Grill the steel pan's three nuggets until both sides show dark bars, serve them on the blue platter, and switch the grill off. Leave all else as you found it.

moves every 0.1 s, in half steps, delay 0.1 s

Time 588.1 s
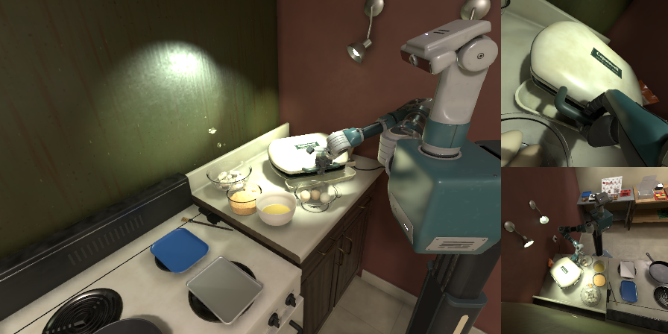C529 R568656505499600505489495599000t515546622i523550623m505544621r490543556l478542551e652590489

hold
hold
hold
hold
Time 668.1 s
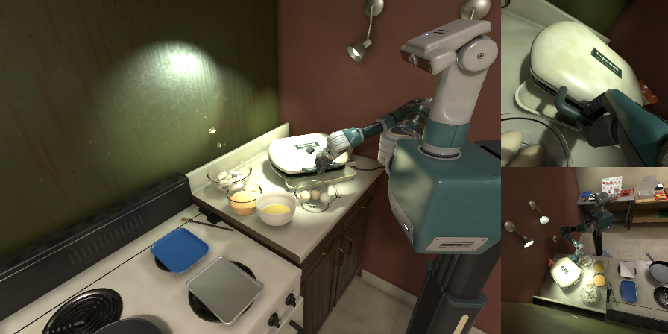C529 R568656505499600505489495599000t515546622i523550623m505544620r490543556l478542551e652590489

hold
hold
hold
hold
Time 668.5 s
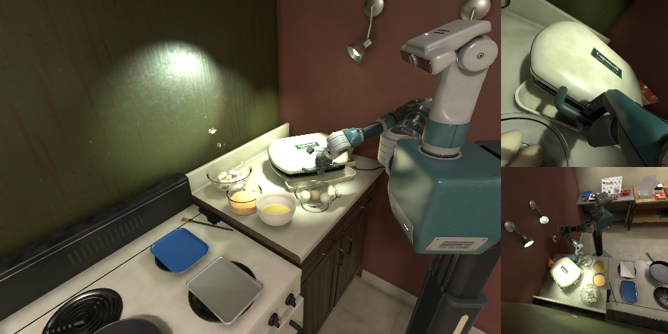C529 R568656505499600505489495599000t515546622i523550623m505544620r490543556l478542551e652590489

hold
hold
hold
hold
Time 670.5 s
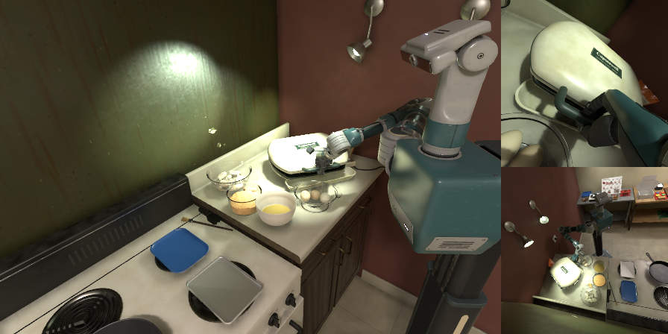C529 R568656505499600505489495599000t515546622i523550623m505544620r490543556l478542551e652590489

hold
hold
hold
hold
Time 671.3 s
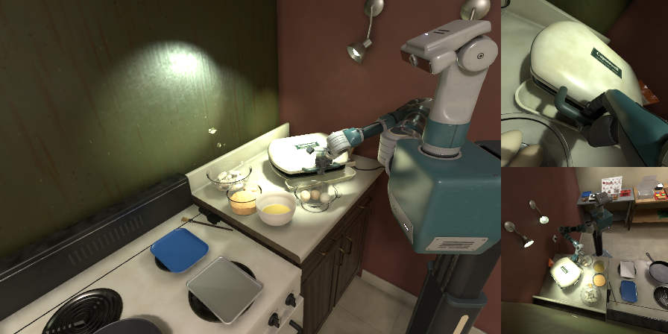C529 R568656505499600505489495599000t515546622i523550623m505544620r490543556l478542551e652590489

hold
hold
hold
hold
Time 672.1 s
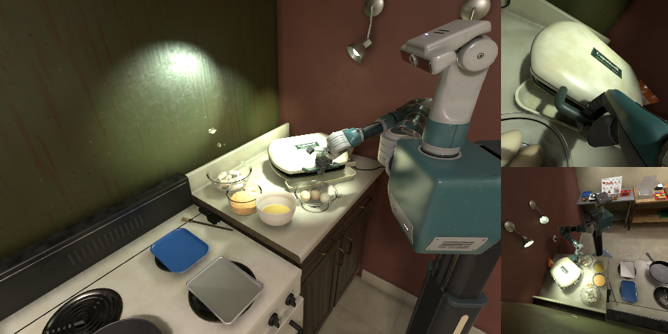C529 R568656505499600505489495599000t515546622i523550623m505544620r490543556l478542551e652590489

hold
hold
hold
hold
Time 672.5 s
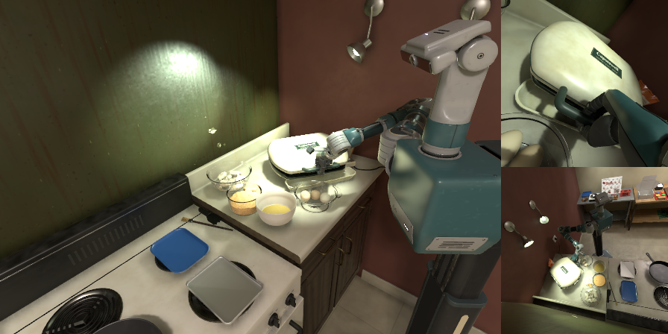C529 R568656505499600505489495599000t515546622i523550623m505544620r490543556l478542551e652590489

hold
hold
hold
hold
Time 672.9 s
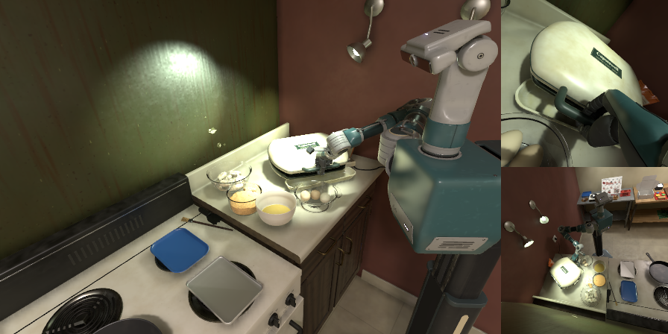C529 R568656505499600505489495599000t515546622i523550623m505544620r490543556l478542551e652590489

hold
hold
hold
hold
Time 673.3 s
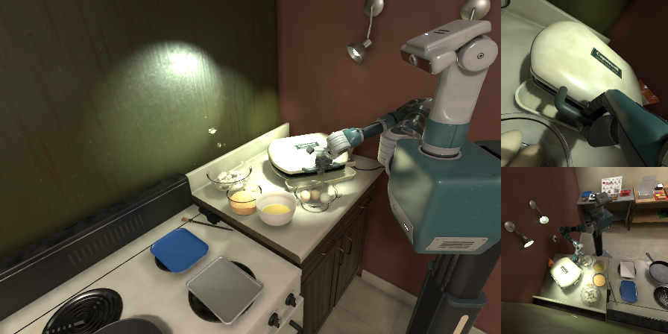C529 R568656505499600505489495599000t515546622i523550623m505544620r490543556l478542551e652590489

hold
hold
hold
hold
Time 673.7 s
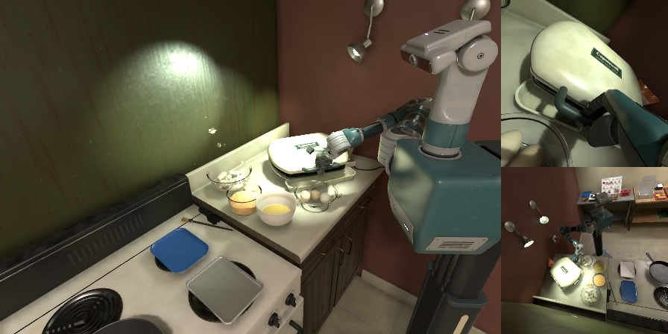C529 R568656505499600505489495599000t515546622i523550623m505544620r490543556l478542551e652590489

hold
hold
hold
hold
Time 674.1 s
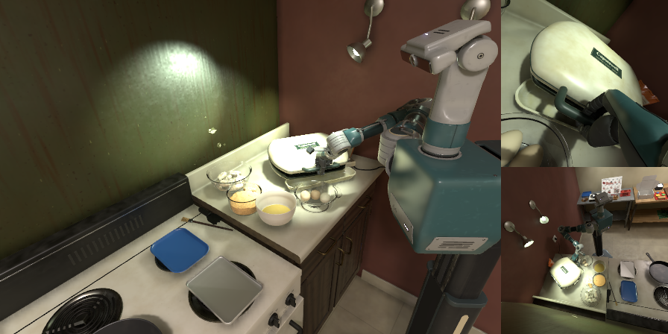C529 R568656505499600505489495599000t515546622i523550623m505544620r490543556l478542551e652590489

hold
hold
hold
hold
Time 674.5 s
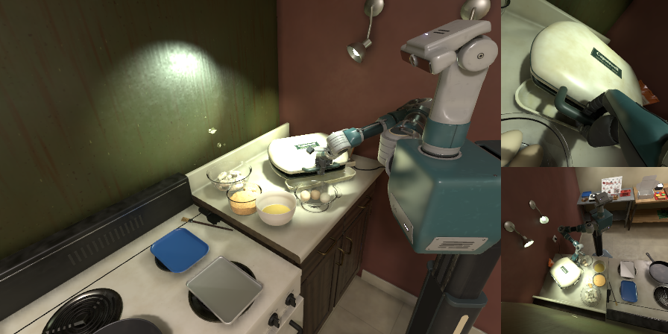C529 R568656505499600505489495599000t515546622i523550623m505544620r490543556l478542551e652590489

hold
hold
hold
hold
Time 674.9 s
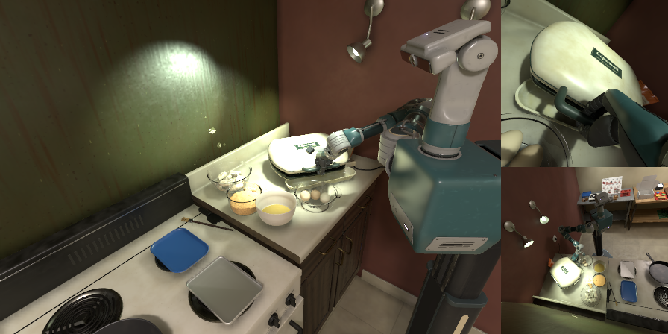C529 R568656505499600505489495599000t515546622i523550623m505544620r490543556l478542551e652590489

hold
hold
hold
hold
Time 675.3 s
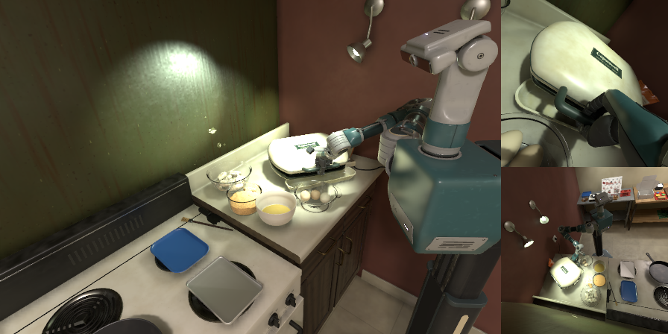C529 R568656505499600505489495599000t515546622i523550623m505544620r490543556l478542551e652590489

hold
hold
hold
hold
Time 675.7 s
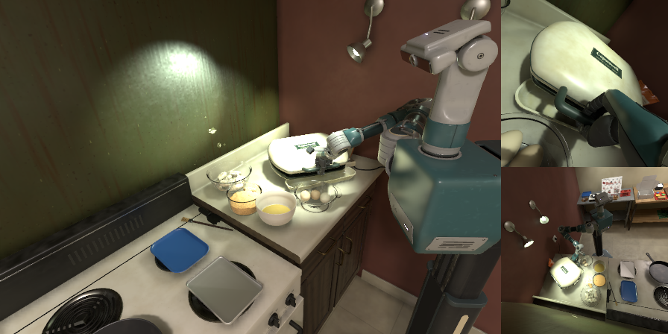C529 R568656505499600505489495599000t515546622i523550623m505544620r490543556l478542551e652590489

hold
hold
hold
hold
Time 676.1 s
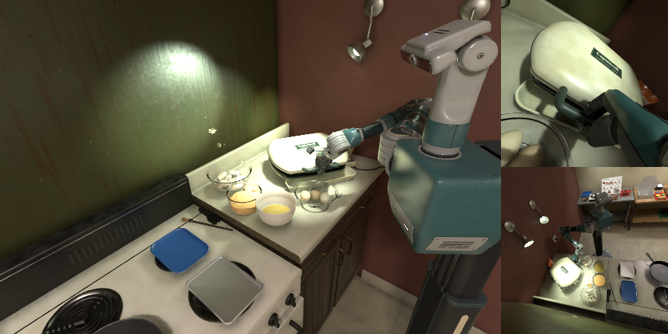C529 R568656505499600505489495599000t515546622i523550623m505544620r490543556l478542551e652590489

hold
hold
hold
hold
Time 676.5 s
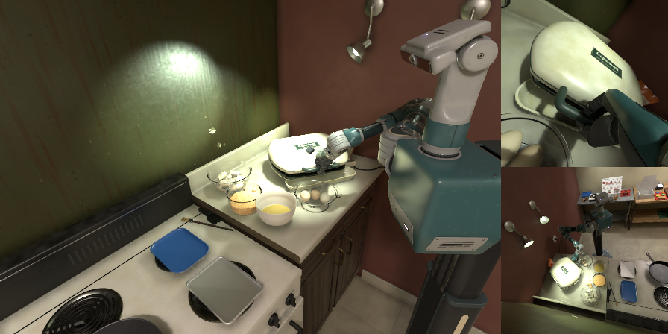C529 R568656505499600505489495599000t515546622i523550623m505544620r490543556l478542551e652590489

hold
hold
hold
hold
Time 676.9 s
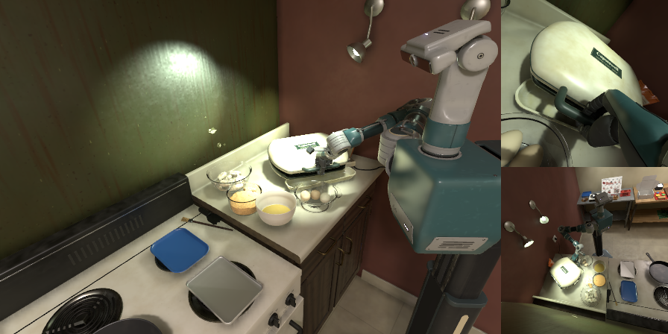C529 R568656505499600505489495599000t515546622i523550623m505544620r490543556l478542551e652590489

hold
hold
hold
hold
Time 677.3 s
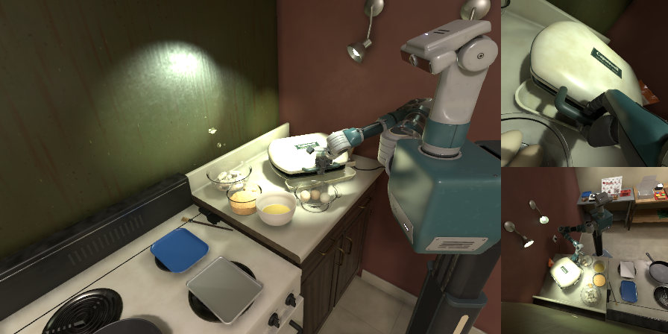C529 R568656505499600505489495599000t515546622i523550623m505544620r490543556l478542551e652590489

hold
hold
hold
hold
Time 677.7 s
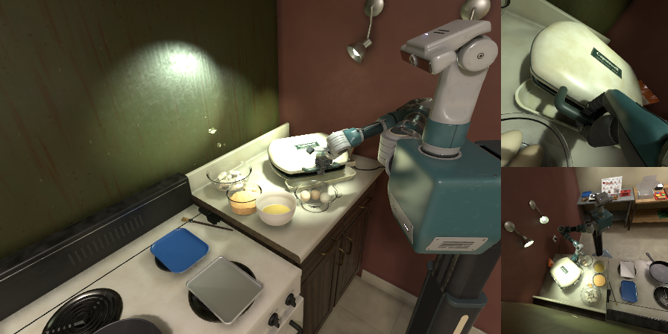C529 R568656505499600505489495599000t515546622i523550623m505544620r490543556l478542551e652590489

hold
hold
hold
hold
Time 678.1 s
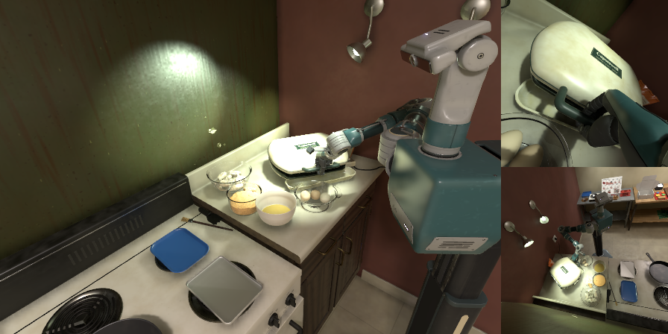C529 R568656505499600505489495599000t515546622i523550623m505544620r490543556l478542551e652590489

hold
hold
hold
hold
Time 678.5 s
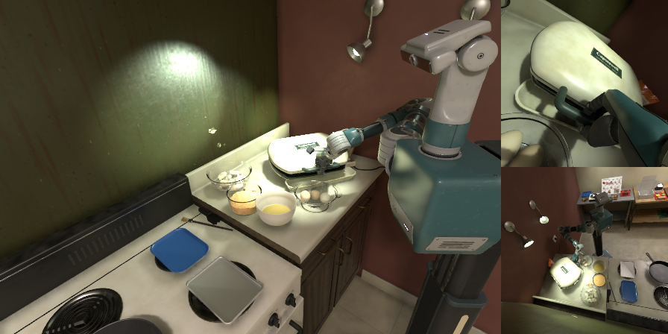C529 R568656505499600505489495599000t515546622i523550623m505544620r490543556l478542551e652590489

hold
hold
hold
hold
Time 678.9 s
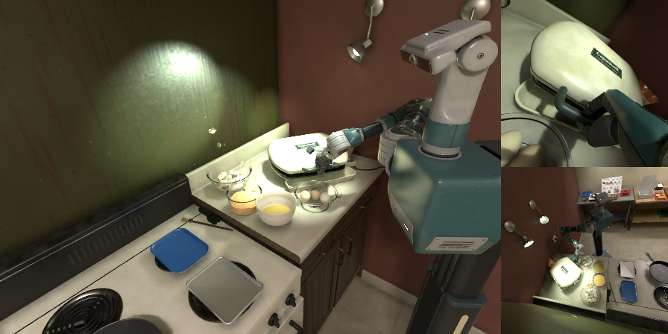C529 R568656505499600505489495599000t515546622i523550623m505544620r490543556l478542551e652590489

hold
hold
hold
hold
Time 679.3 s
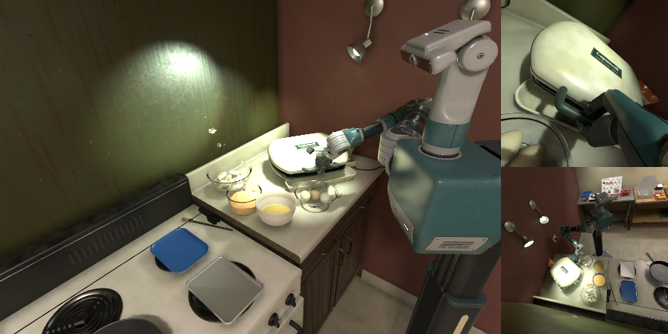C529 R568656505499600505489495599000t515546622i523550623m505544620r490543556l478542551e652590489

hold
hold
hold
hold
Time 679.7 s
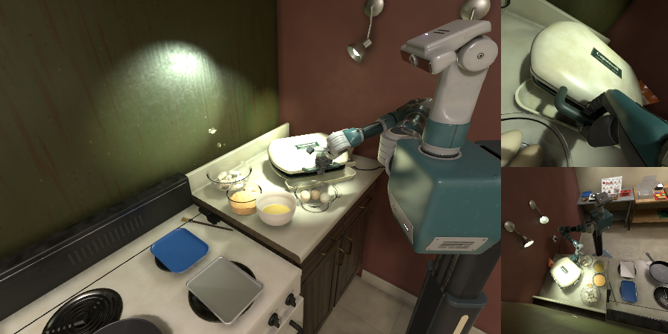C529 R568656505499600505489495599000t515546622i523550623m505544620r490543556l478542551e652590489

hold
hold
hold
hold
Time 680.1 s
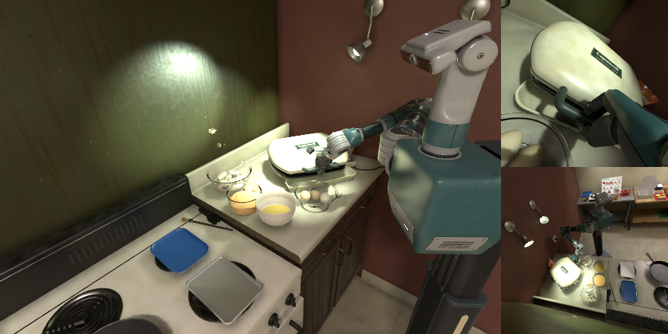C529 R568656505499600505489495599000t515546622i523550623m505544620r490543556l478542551e652590489

hold
hold
hold
hold
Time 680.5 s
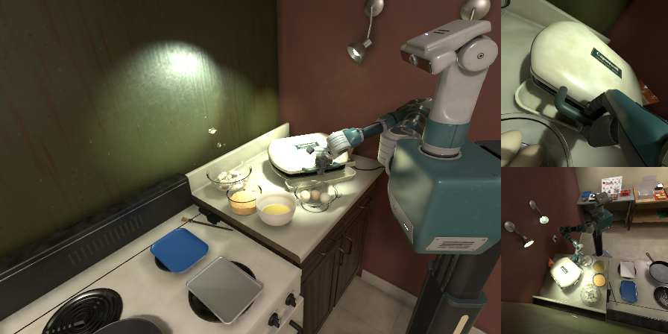C529 R568656505499600505489495599000t515546622i523550623m505544620r490543556l478542551e652590489

hold
hold
hold
hold
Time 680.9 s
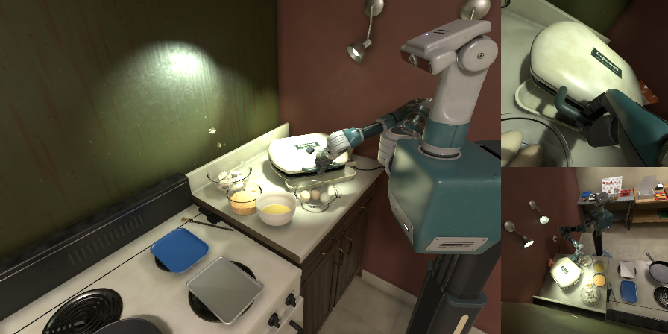C529 R568656505499600505489495599000t515546622i523550623m505544620r490543556l478542551e652590489

hold
hold
hold
hold
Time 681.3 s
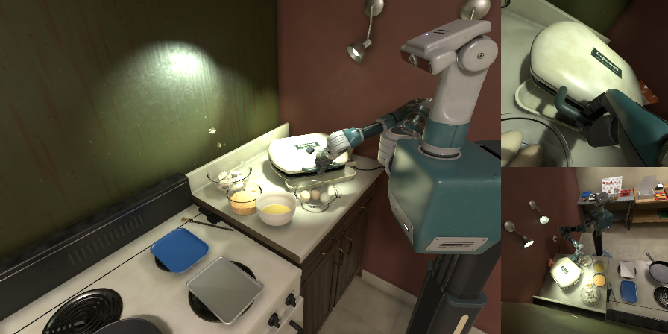C529 R568656505499600505489495599000t515546622i523550623m505544620r490543556l478542551e652590489

hold
hold
hold
hold
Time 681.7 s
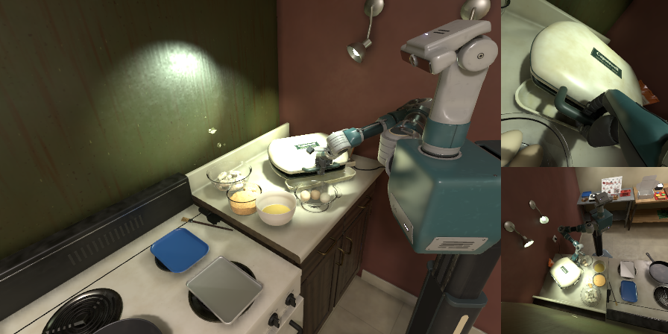C529 R568656505499600505489495599000t515546622i523550623m505544620r490543556l478542551e652590489

hold
hold
hold
hold
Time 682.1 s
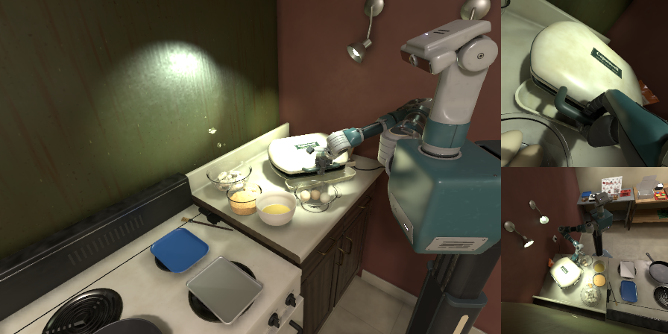C529 R568656505499600505489495599000t515546622i523550623m505544620r490543556l478542551e652590489

hold
hold
hold
hold
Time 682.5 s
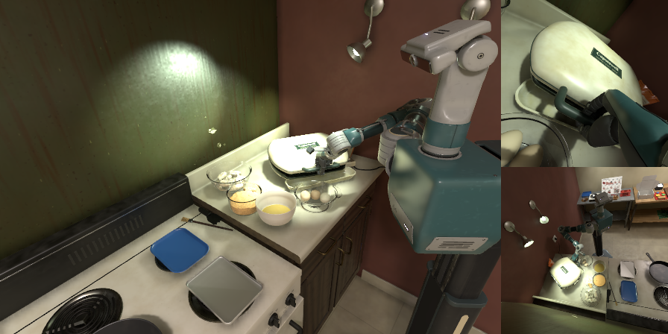C529 R568656505499600505489495599000t515546622i523550623m505544620r490543556l478542551e652590489

hold
hold
hold
hold
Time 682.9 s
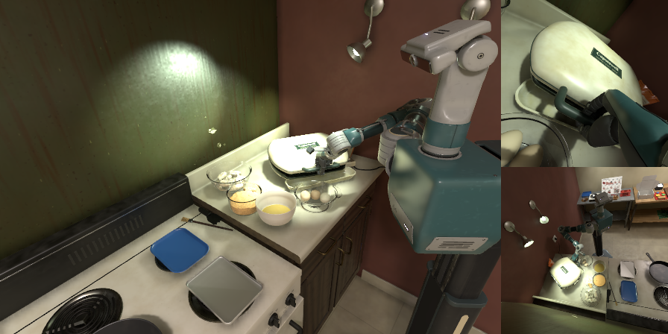C529 R568656505499600505489495599000t515546622i523550623m505544620r490543556l478542551e652590489

hold
hold
hold
hold
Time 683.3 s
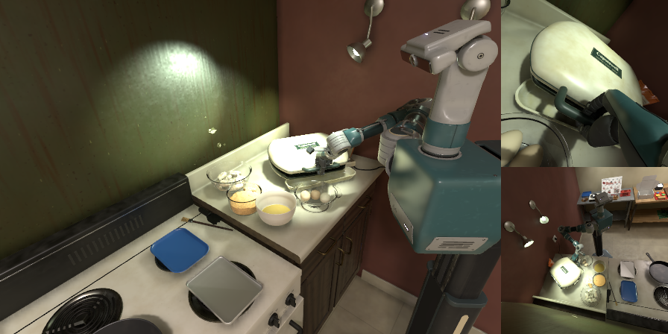C529 R568656505499600505489495599000t515546622i523550623m505544620r490543556l478542551e652590489

hold
hold
hold
hold
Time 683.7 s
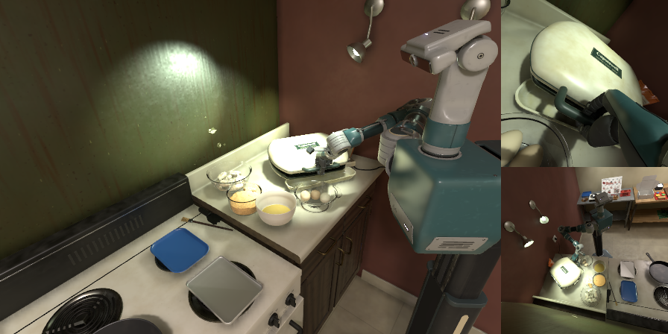C529 R568656505499600505489495599000t515546622i523550623m505544620r490543556l478542551e652590489

hold
hold
hold
hold
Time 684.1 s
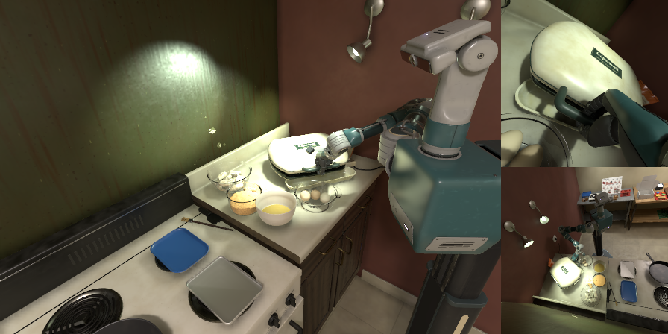C529 R568656505499600505489495599000t515546622i523550623m505544620r490543556l478542551e652590489

hold
hold
hold
hold
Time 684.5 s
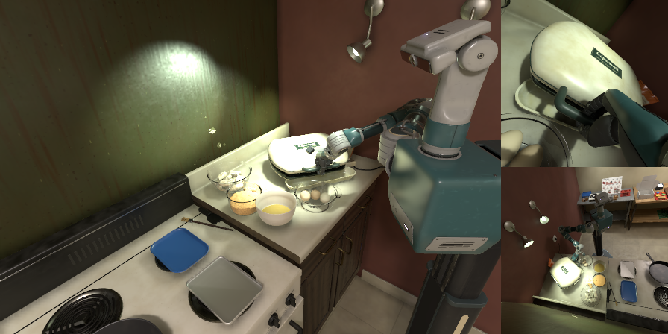C529 R568656505499600505489495599000t515546622i523550623m505544620r490543556l478542551e652590489

hold
hold
hold
hold
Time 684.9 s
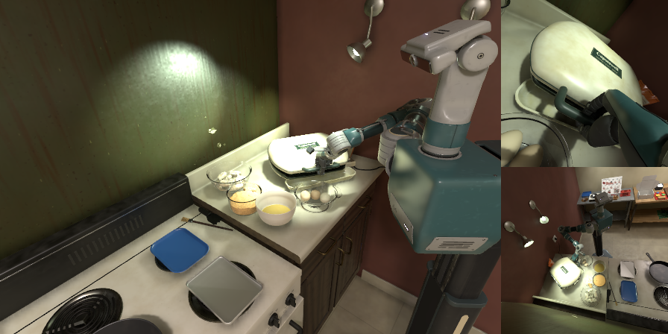C529 R568656505499600505489495599000t515546622i523550623m505544620r490543556l478542551e652590489

hold
hold
hold
hold
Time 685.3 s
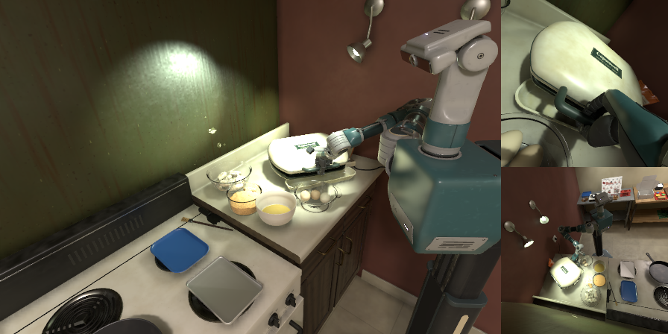C529 R568656505499600505489495599000t515546622i523550623m505544620r490543556l478542551e652590489

hold
hold
hold
hold
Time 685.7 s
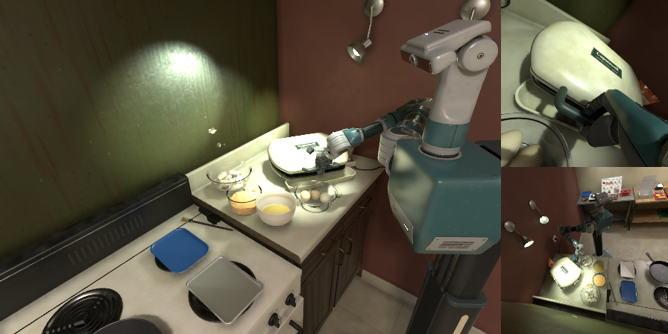C529 R568656505499600505489495599000t515546622i523550623m505544620r490543556l478542551e652590489

hold
hold
hold
hold
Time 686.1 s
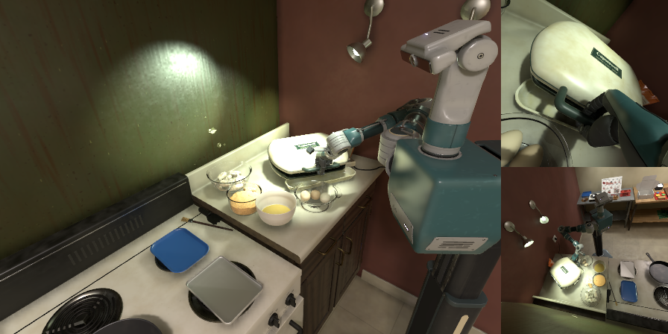C529 R568656505499600505489495599000t515546622i523550623m505544620r490543556l478542551e652590489

hold
hold
hold
hold
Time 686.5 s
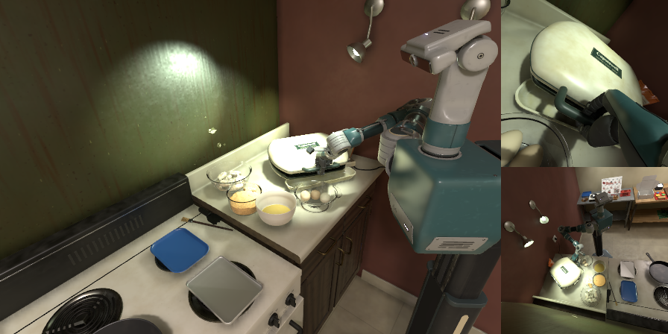C529 R568656505499600505489495599000t515546622i523550623m505544620r490543556l478542551e652590489

hold
hold
hold
hold
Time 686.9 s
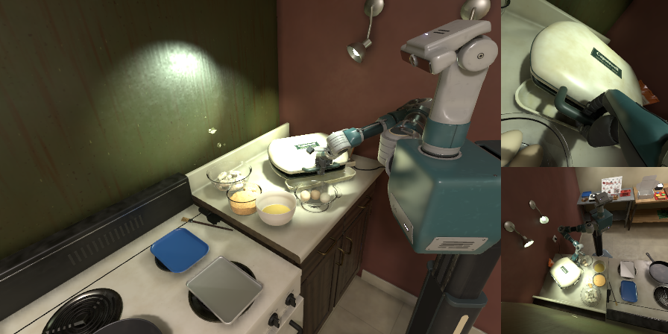C529 R568656505499600505489495599000t515546622i523550623m505544620r490543556l478542551e652590489

hold
hold
hold
hold
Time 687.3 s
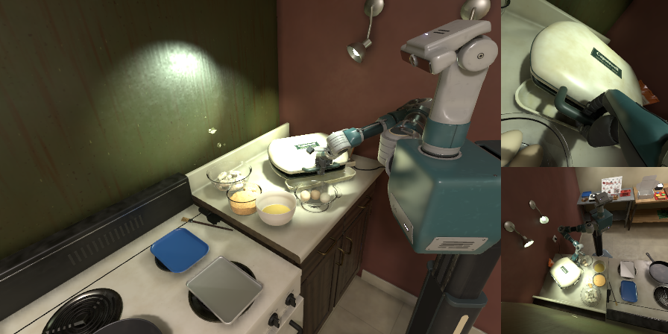C529 R568656505499600505489495599000t515546622i523550623m505544620r490543556l478542551e652590489

hold
hold
hold
hold
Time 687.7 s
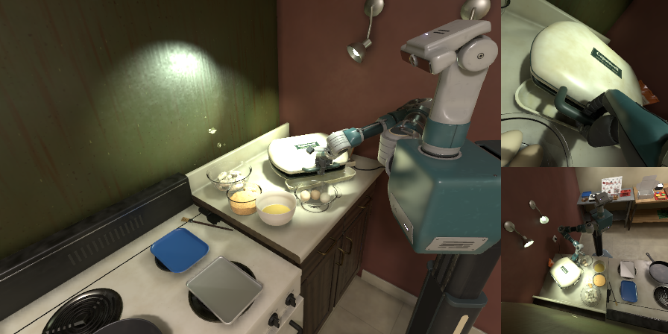C529 R568656505499600505489495599000t515546622i523550623m505544620r490543556l478542551e652590489

hold
hold
hold
hold
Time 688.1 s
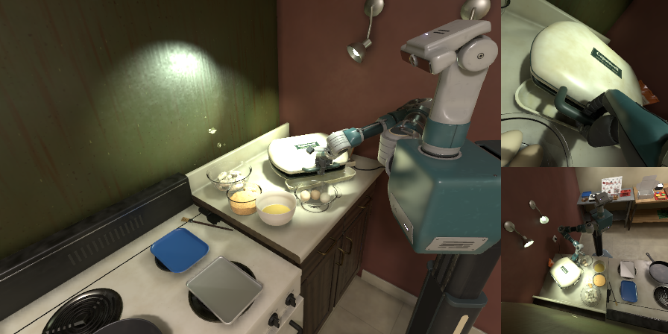C529 R568656505499600505489495599000t515546622i523550623m505544620r490543556l478542551e652590489

hold
hold
hold
hold
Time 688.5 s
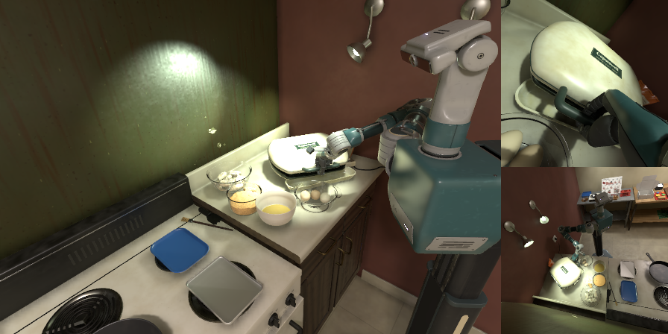C529 R568656505499600505489495599000t515546622i523550623m505544620r490543556l478542551e652590489

hold
hold
hold
hold
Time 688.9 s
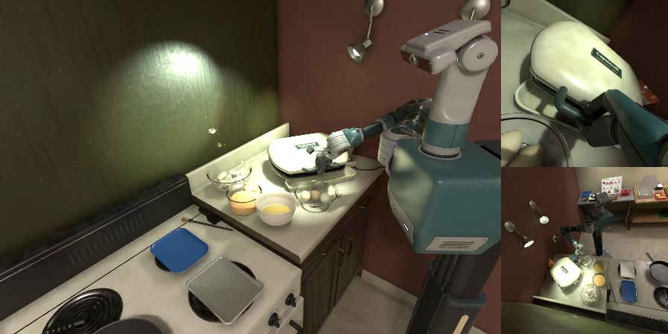C529 R568656505499600505489495599000t515546622i523550623m505544620r490543556l478542551e652590489

hold
hold
hold
hold
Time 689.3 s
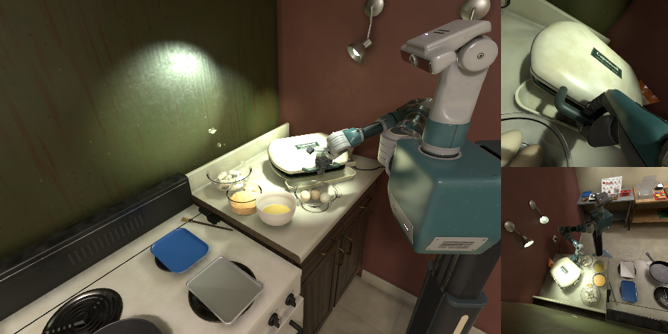C529 R568656505499600505489495599000t515546622i523550623m505544620r490543556l478542551e652590489

hold
hold
hold
hold
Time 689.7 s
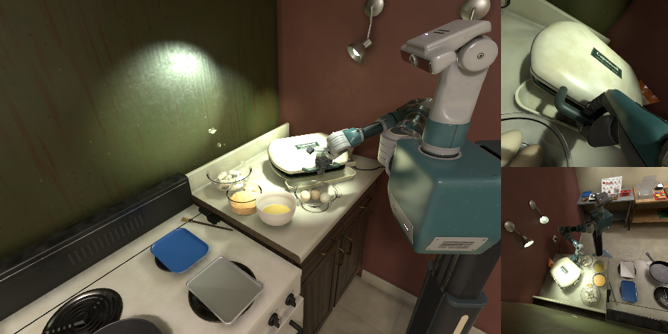C529 R568656505499600505489495599000t515546622i523550623m505544620r490543556l478542551e652590489

hold
hold
hold
hold
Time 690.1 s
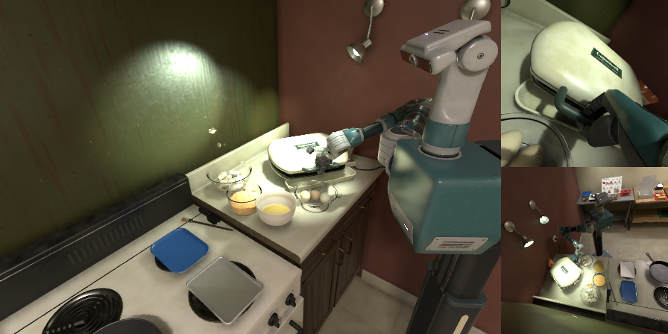C529 R568656505499600505489495599000t515546622i523550623m505544620r490543556l478542551e652590489

hold
hold
hold
hold
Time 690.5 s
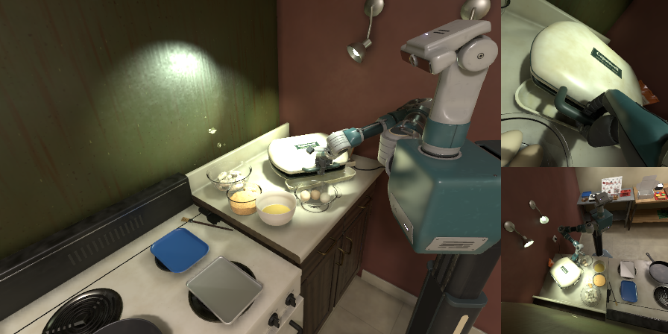C529 R568656505499600505489495599000t515546622i523550623m505544620r490543556l478542551e652590489

hold
hold
hold
hold
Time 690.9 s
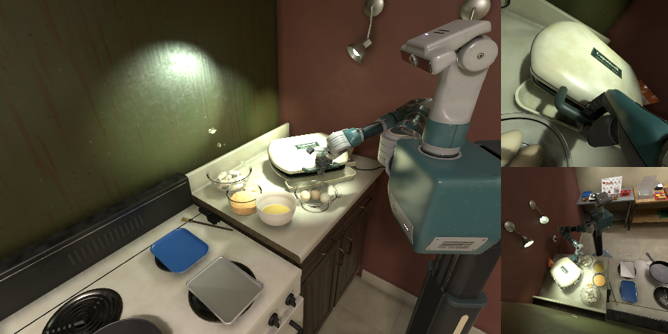C529 R568656505499600505489495599000t515546622i523550623m505544620r490543556l478542551e652590489

hold
hold
hold
hold
